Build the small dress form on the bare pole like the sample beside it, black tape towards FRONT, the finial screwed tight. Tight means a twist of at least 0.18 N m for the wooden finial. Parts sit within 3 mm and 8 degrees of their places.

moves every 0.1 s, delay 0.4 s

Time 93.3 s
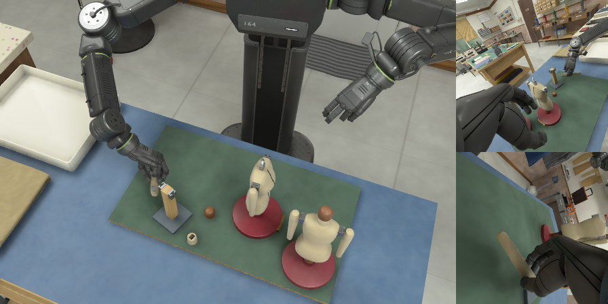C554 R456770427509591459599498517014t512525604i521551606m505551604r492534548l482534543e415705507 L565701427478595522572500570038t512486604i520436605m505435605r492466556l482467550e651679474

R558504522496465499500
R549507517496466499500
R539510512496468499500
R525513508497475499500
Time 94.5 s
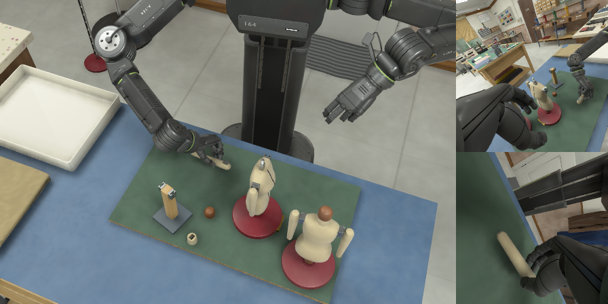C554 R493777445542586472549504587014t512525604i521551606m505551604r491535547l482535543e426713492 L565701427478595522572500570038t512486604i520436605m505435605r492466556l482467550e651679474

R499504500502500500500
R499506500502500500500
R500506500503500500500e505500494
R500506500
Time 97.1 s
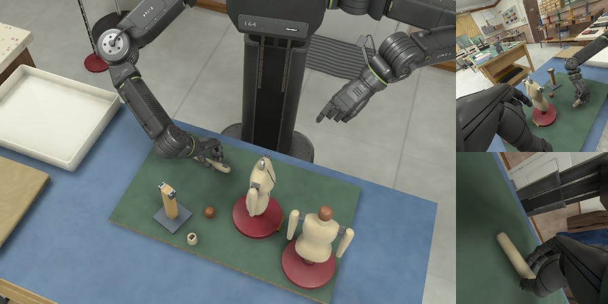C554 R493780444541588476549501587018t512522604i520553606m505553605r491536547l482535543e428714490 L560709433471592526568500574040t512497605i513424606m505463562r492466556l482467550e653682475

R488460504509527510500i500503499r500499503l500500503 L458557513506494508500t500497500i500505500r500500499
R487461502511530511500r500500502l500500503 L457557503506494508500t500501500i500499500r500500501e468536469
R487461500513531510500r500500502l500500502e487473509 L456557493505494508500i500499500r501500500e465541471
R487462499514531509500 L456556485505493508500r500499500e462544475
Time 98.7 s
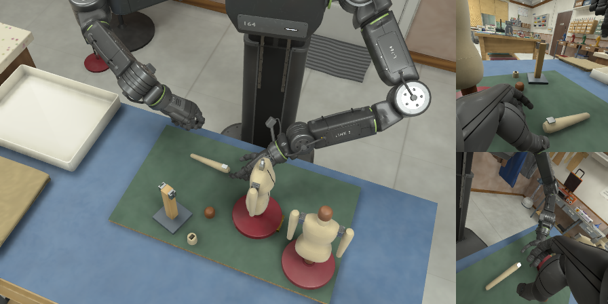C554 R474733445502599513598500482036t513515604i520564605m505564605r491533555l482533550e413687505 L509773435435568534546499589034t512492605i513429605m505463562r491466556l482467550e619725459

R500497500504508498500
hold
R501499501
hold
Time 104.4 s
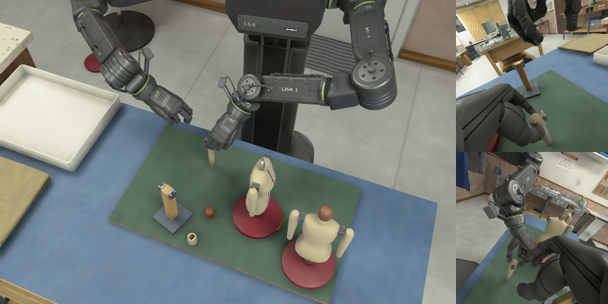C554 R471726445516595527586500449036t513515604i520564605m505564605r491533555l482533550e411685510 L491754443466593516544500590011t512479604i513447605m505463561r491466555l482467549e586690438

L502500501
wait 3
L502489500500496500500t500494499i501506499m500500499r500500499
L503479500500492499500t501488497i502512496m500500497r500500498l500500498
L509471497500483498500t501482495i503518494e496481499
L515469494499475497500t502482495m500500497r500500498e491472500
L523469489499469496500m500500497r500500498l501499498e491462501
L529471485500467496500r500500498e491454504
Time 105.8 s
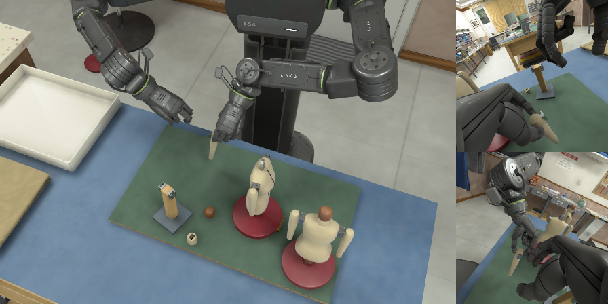C554 R471726445516595527586500449036t513515604i520564605m505564605r491533555l482533550e411685510 L497742440466594505514499599009t512478604i513449605m505463557r491466552l482466546e584677439

L538472478502465496500e496449520
L537472478502465496500t502483495i503517493m500499498r500499498l500499499e496453521
L536474478503465496500e494459521
L533476479503465496500e491465521
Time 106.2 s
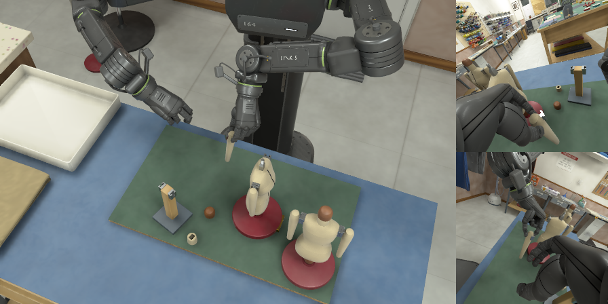C554 R471726445516595527586500449036t513515604i520564605m505564605r491533555l482533550e411685510 L509733433471596494473498596009t512477604i513448605m505463555r492466549l482466544e583659443

L528482480503466497500e486473519
L521488482503468498500e481481516
L512496484503475498500e477489511
L505502487502482499500e476495507
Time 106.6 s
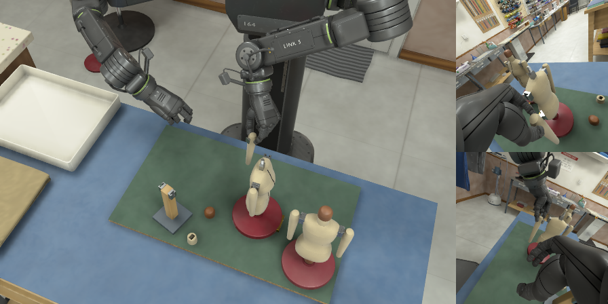C554 R471726445516595527586500449036t513515604i520564605m505564605r491533555l482533550e411685510 L520725426479597487441498580009t512477604i513449605m505462553r492465548l482465543e582647448

L502504492501490499500e483499504
hold
hold
hold
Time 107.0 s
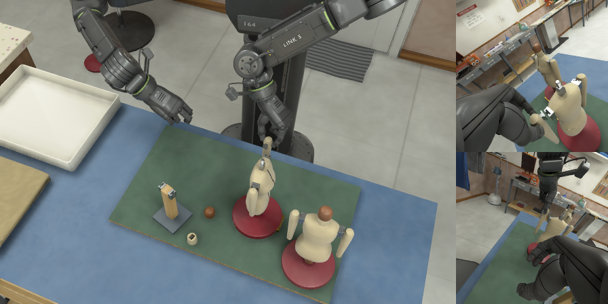C554 R471726445516595527586500449036t513515604i520564605m505564605r491533555l482533550e411685510 L528721419487598485415497553010t512477604i513449605m505462553r492465547l482465543e577639454

L501499501
hold
L501500500501500498500
L501501500503500496500e490502501
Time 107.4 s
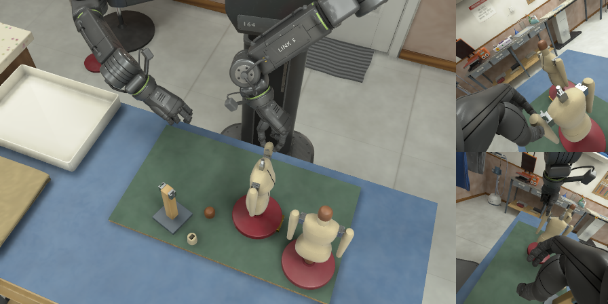C554 R471726445516595527586500449036t513515604i520564605m505564605r491533555l482533550e411685510 L528722417489598485411497545010t512477604i513449605m505462553r492465547l482465543e573639455

L502503500505500495500
L501505500505500496500
L501506500504500497500
L502506500503500498500
L502506500503500498500
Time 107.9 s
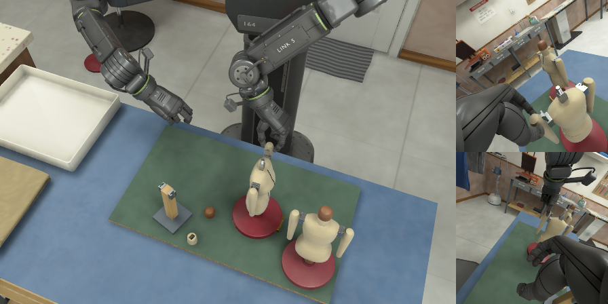C554 R471726445516595527586500449036t513515604i520564605m505564605r491533555l482533550e411685510 L528722416492599487411499545010t512477604i513449605m505462553r492465547l482465543e570639455

L501507500503500499500e494505498
L501509500503500499500
L501510500503500499500
L501507501503500499500
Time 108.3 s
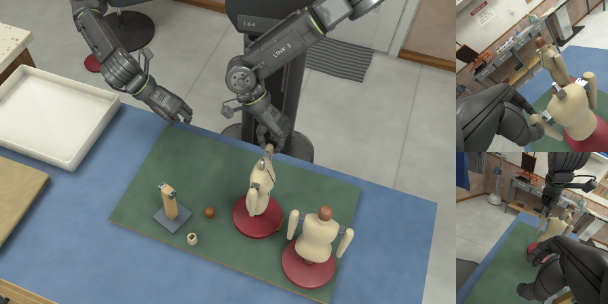C554 R471726445516595527586500449036t513515604i520564605m505564605r491533555l482533550e411685510 L529724416496600492411500545010t512478604i513449605m505462553r492465547l482465543e569641454

hold
hold
hold
R501500500500501500500t500499500i500501500 Li503516494r500499500
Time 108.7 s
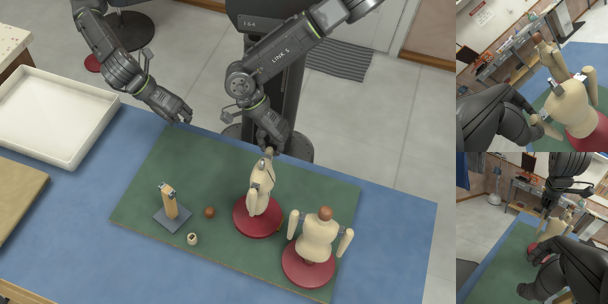C554 R471726445516595527586500449036t513515604i520564605m505564605r491533555l482533550e411685510 L529727416497600495411500545010t512477604i513449605m505462553r492465547l482465543e568642454

R503501499499505501500t500494500i500507500m500506500 Lt501492498i501508498
R507503496498511502500t500491500i500509500m500509500 Lt500501500i499500500r500501500
R516508489497519503500 Li500499500r500501500
R526514479496526504500 L502498501t500501500i500499500
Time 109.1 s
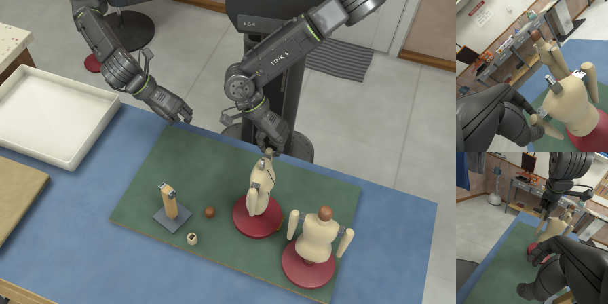C554 R471726445516595527586500449037t513515604i520564605m505564605r491533555l482533550e411685510 L529728416498600497411500545010t513477604i513449605m505462553r492465547l482465543e567643453

R535521469495530504500e509497475 L502491501500502500500t500502500i500498500
R541526461495532505500 L503482501499506501500t500503500i500497500e505487508
R541529454495533505500 L506474502498514501500t500508500i500490500m500500503r500500502l500500502e512476515
R536531450495533506500 L509468504497522502500t500506500m500501505r500501505l500502504e522470518
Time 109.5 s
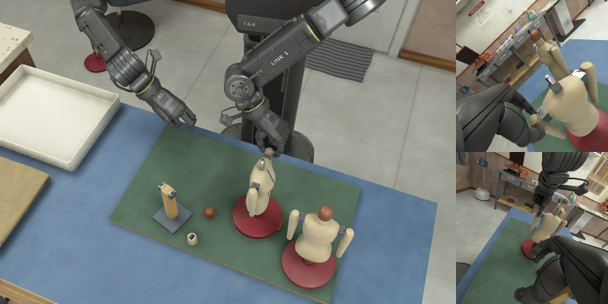C554 R474728442517596522577501436053t513507604i520572605m505572605r491533555l482533550e411685510 L529728417498600497411500545012t513479604i513447606m505462553r492465548l482465543e567643453

R526532446495533506500 L515464505497528502500t500503500i500493500m500500505l501503504e536468519
R516533444496534507500 L519462507497531503500m500500505l501501504
R503533441496534507500 L524462508497532504500m500501504r500500502l500500502
R492533441497534508500 L526464509497533504500m500501504
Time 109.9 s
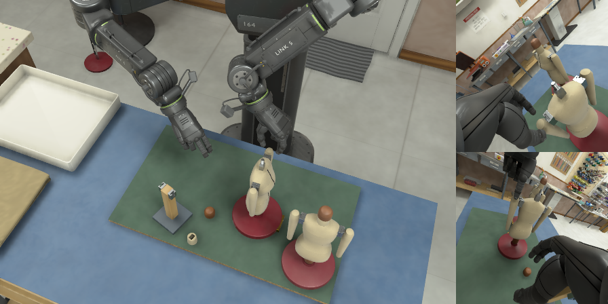C554 R488739425517598510543502410054t513506604i520573605m505573605r491533555l482533550e418685494 L530720417496600495418500557023t512486604i513438606m505462555r492466550l482465545e571636457

R482533442498534508500 L528467509498533504500r500500502l500500501
R476533445499534508500 L528471509498534504500e580510512
R475532453500533507500 L528477509498534504500r500500502e586527506
R479531463500531507500 L529482509498534505500l500500501e586543504
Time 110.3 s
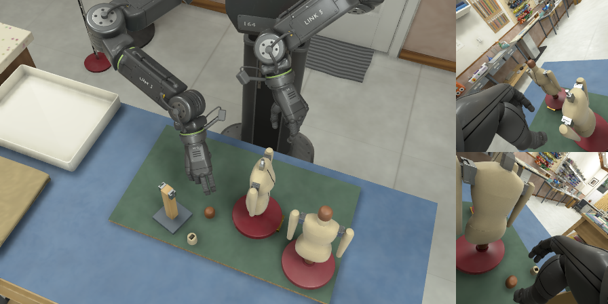C554 R490751405511599502504501400054t513506604i520573605m505573605r491533555l482533550e431691479 L537707419490599494445500584024t512486604i513436606m505463561r492466553l482467548e591626465

R486528476500524506500 L530488508499533505500e580554505
R493525488500517504500 L530493508500533505500e571556510
R496516496 L529499508501533505500
R498508500 L527504508501533504500
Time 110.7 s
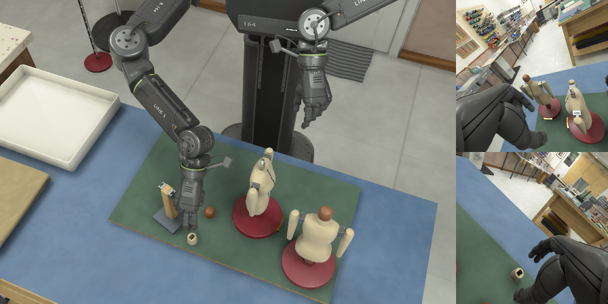C554 R482763387504600500466501406054t513506604i520573605m505573605r491533555l482533550e445698469 L546698422483598497484500599024t512486604i513436606m505463562r492466555l482467549e620633468

R498502502500502501500 L525508508501533504500
L522509507501533505500
L518509505502533505500
L514507504502531504500
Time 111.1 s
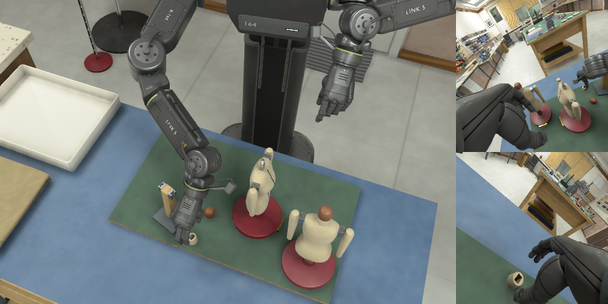C554 R480769384500600500452500412054t513506604i520573605m505573605r491533555l482533550e452702467 L557697424478597506524500597024t512486604i513436606m505463562r492466556l482467550e643652473

L509504503501525503500
L504502502501518502500
L501501501501511501500
hold
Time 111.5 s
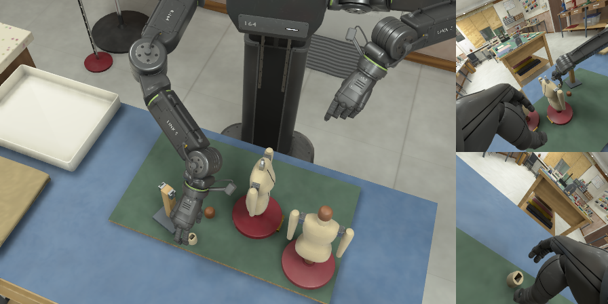C554 R480769384500600500452500413054t513506604i520573605m505573605r491533555l482533550e453702467 L563700426476596516555500583024t512486604i513436606m505463562r492466556l482467550e650662477

hold
L499499502
hold
hold
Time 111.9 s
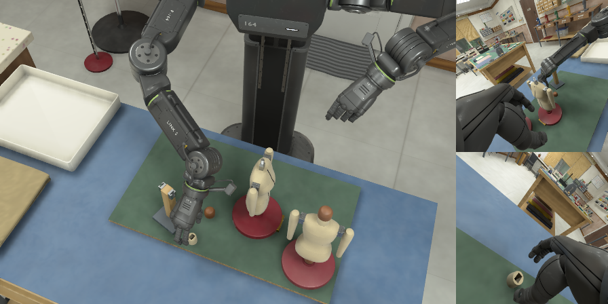C554 R480770384500600500452500413054t513506604i520573605m505573605r491533555l482533550e453702467 L565701427478595522571501570024t512486604i513436606m505463562r492466556l482467550e652667478

hold
hold
R499499501 L498500502
hold
L498499502
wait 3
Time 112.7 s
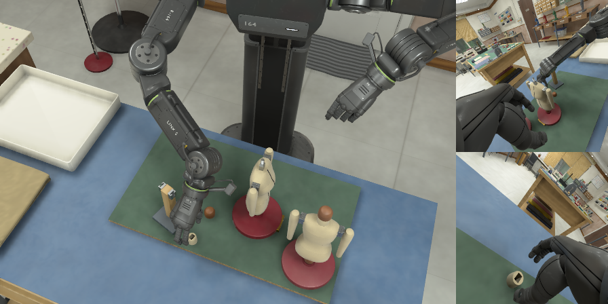C554 R480769384500600500452500413054t513506604i520573605m505573605r491533555l482533550e453702466 L565701427478595522572500570024t512486604i513436606m505463562r492466556l482467550e652666477

R499506501t500506500i500494500m500495500
R499513501
R499520502i500494500m500495500
R499522502t500504500i500495500m500495500
R499521502t500504500i500495500m500495500
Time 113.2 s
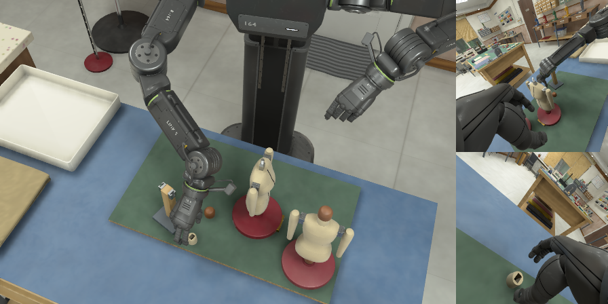C554 R480769384500600500452500413054t513506604i520572605m505573605r491533555l482533550e453702467 L564701427478595522572500570024t512486604i513436606m505463562r492466556l482467550e651666477

R499517501t500504500i500495500m500495500
R499510501t500504500i500496500m500495500
Rt500504500i500496500m500495500
Rt500504500i500496500m500495500
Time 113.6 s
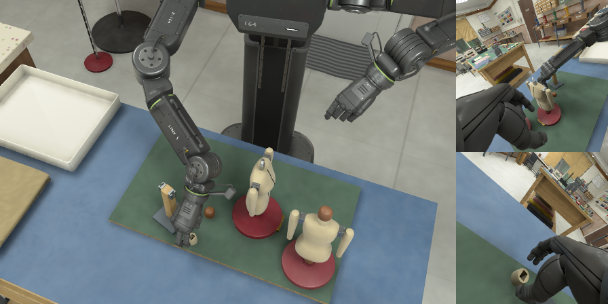C554 R480775384500600500452500413042t513512604i520565605m505567605r491533555l482533550e455705467 L564701427478595522572500570024t512486604i513436606m505463562r492466556l482467550e651666477

Rt500504500i500496500m500495500
Rt500504500i500496500m500495500
Rt500505500i500496500m500495500
Rt500505500i500496500m500495500
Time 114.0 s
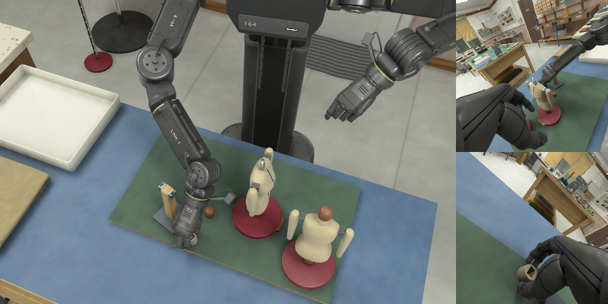C554 R480780384500600500452500413029t513517605i520559605m505559605r491534555l482533550e457708467 L564701427478595522572500570024t512486604i513436606m505463562r492466556l482467550e651666477

Rt499500500i500496500m501500500
Rt500507498i500498499m500497498l500500499
Rt501514496i499496498m500494497r500500498l501500498
Rt502520494i499494498m499491496
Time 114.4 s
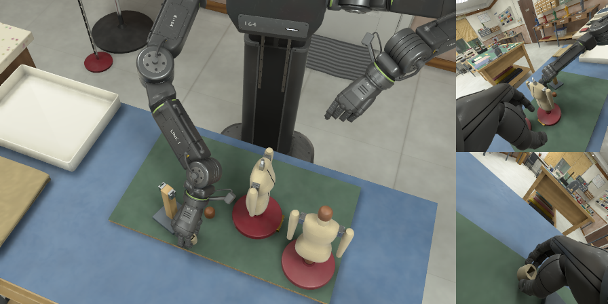C554 R480780384500600500452500413021t513521605i520555605m505555606r491533555l482533550e457708467 L564701427478595522572500570024t512486604i513436606m505463562r492466556l482467550e651666477

R500497502i499493498r500500497l501500498
R500487502500499500500i499492498l501500498
R500474504m500490496r500500498e489484500
R502456509500497499500r500500498l500500498e479473501
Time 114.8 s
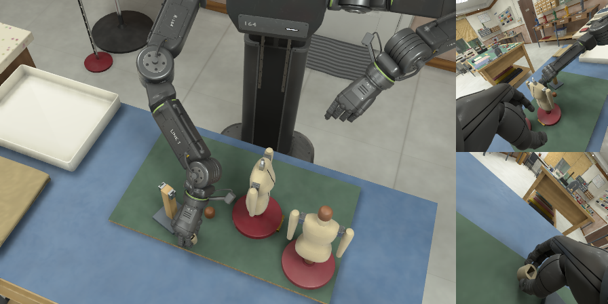C554 R480780384500600500452500413019t513522604i520554605m505554605r491533555l482533549e457708467 L564701427478595522572500570024t512486604i513436606m505463562r492466556l482467550e651666477

R504443515500496499500 Le499497500
R506434522500496499500r500500498l500500498
R508430526500496500500 L499499502
R510429528500496500500e478455509 Le499498499
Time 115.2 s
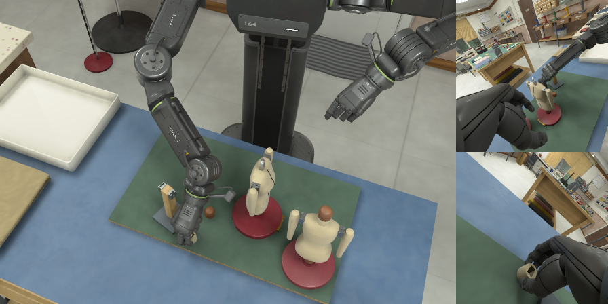C554 R480775384500600500452500412018t513523604i520554605m505554605r492533552l483533547e453703467 L564701427478595522572500570024t512486604i513436606m505463562r492466556l482467550e651666477

R511429529500496500500r500501498l500501499e485440508
R513429529501496500500e492430509
R514430530501496500500e499422513
R517431529501496500500e506426515
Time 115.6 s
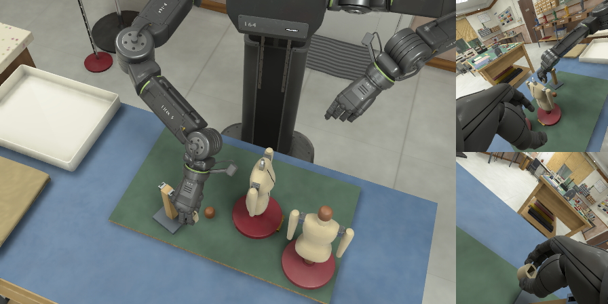C554 R482752391500600499457499410018t513523604i520554605m505554605r492533549l482533545e442690470 L564701427478595522572500570024t512486604i513436606m505463562r492466556l482467550e651666477

R520432528501496500500e510433517
R528434525501495500500m500491497r500501499l500501499e517440516
R536439520501494500500e524450511
R549453509501493499500e536462501
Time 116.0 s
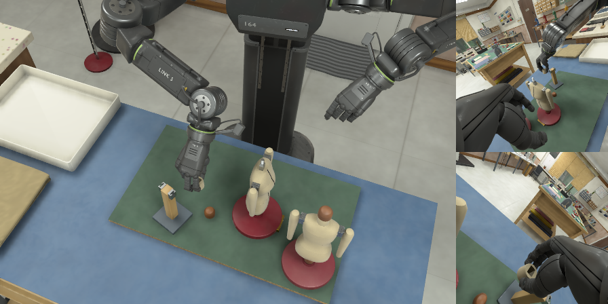C554 R486731400500600499461499408018t513523604i520554605m505553605r492534548l482534544e440671473 L564701427478595522572500570024t512486604i513436606m505463562r492466556l482467550e651666477

R559470498500492499500e547473491
R562493487500492499500i498491497r500501500
R558511481500491500500
R542522484500493500500
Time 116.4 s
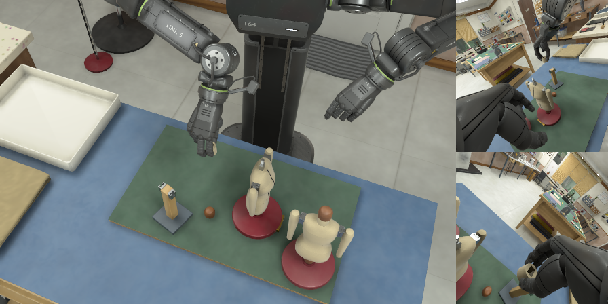C554 R497706409500600499467499406018t513523604i520554605m505554606r492535547l482535543e448646478 L564701427478595522572500570024t512486604i513436606m505463562r492466556l482467550e651666477

R524525490499494499500
R510518497
hold
hold
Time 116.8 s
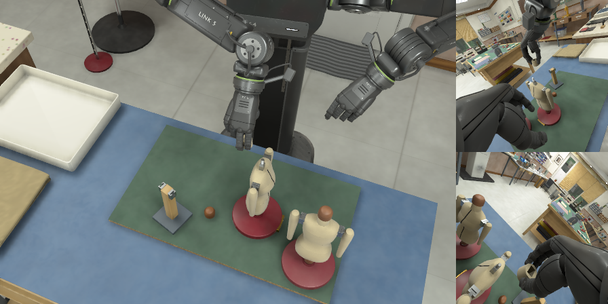C554 R516703405500600499475500403018t513523604i520554605m505554606r492536547l482535543e461644473 L565701427478595522572500570024t512486604i513436606m505463562r492466556l482467550e651665477

hold
hold
R499500501
R499501501500499501500
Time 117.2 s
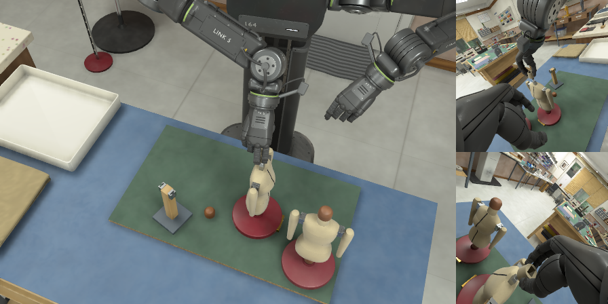C554 R523710402501600499480499402018t513523604i519554605m505554606r492536547l482535543e466649469 L564701427478595522572500570024t512486604i513436606m505463562r492466556l482467550e651665477

R499503501499497502500
R499505500
R499506501499498501500
R499506501
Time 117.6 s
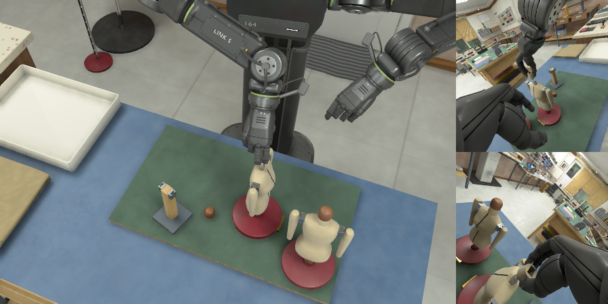C554 R523710402501600499481499402018t513523604i519554605m505554606r492536547l482535543e466649469 L565701427478595522572500570024t512486604i513436606m505463562r492466556l482467550e651665477

R499506501
R499507501
R499507502
R499507502
